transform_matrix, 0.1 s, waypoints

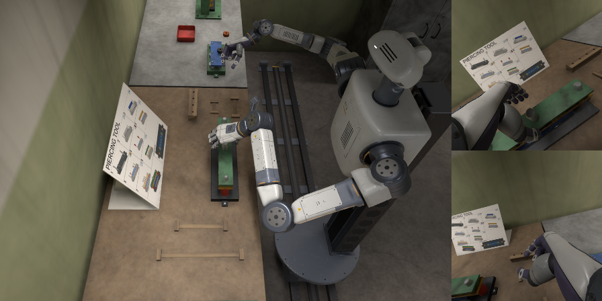R 495 -481 225, 27 72 -64, 94 -35 0, 14, tips 15 26 125, 15 67 126, 6 43 74, -10 40 66, -21 39 60. L 517 -99 166, 1 -20 -98, -99 12 -4, 71, tips 15 -4 124, 21 -90 126, 4 -89 126, -13 -90 121, -27 -91 109. Base. Camera 589 766 1219, -5 -61 -79, -100 3 4
right matrix: 0.230 0.935 0.268 0.495 0.600 -0.354 0.718 -0.481 0.766 -0.004 -0.643 0.225; gripper: 0.014; thumb: 0.015 0.026 0.125; index: 0.015 0.067 0.126; middle: 0.006 0.043 0.074; ring: -0.010 0.040 0.066; little: -0.021 0.039 0.060
left matrix: -0.130 -0.991 0.011 0.517 -0.971 0.125 -0.204 -0.099 0.201 -0.038 -0.979 0.166; gripper: 0.071; thumb: 0.015 -0.004 0.124; index: 0.021 -0.090 0.126; middle: 0.004 -0.089 0.126; ring: -0.013 -0.090 0.121; little: -0.027 -0.091 0.109
base: 0.000 0.000 0.000

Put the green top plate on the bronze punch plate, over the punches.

right matrix: 0.230 0.935 0.269 0.495 0.600 -0.354 0.718 -0.481 0.766 -0.004 -0.643 0.226; thumb: 0.015 0.026 0.124; middle: 0.006 0.044 0.074
left matrix: -0.131 -0.991 0.010 0.517 -0.971 0.126 -0.203 -0.099 0.200 -0.036 -0.979 0.191; index: 0.021 -0.089 0.126; little: -0.028 -0.091 0.108
